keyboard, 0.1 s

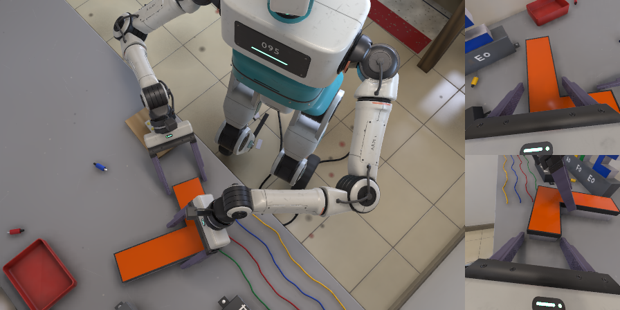R -125 1205 383, 28 64 -71, -93 0 -37, 95. L -132 1171 206, -57 79 -23, -37 0 93, 102. Base. Camera 1222, 0 93 36, 100 0 0

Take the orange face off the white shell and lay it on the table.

R> a1 r1 x40 L> x40
